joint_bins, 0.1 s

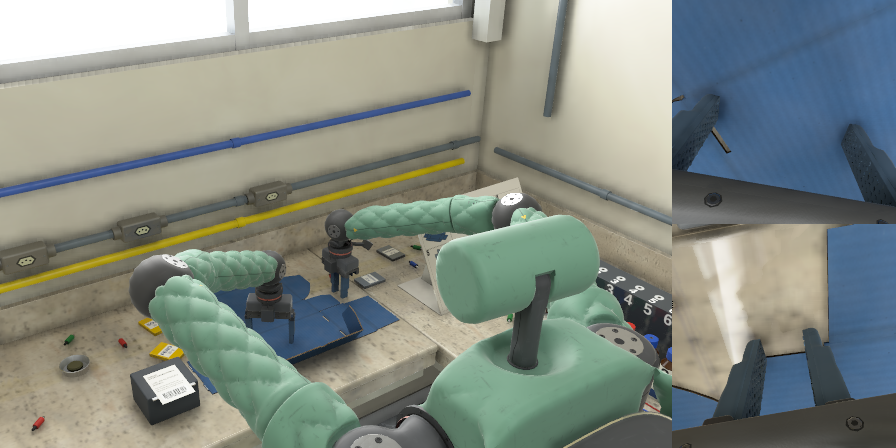R joints 95 32 -114 66 -77 72 -65, 987 -282 24, 0 0 -100, -99 -11 0, 30. L joints 100 14 -122 76 108 -64 20, 899 -16 15, 1 0 -100, -57 -82 0, 95. Torso joints 719. Base. Camera -506 669 1121, 76 -48 -45, -53 -85 1

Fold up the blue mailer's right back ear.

128 128 128 128 128 128 128 70 128 128 128 128 128 128 128 223 128 128 128 128
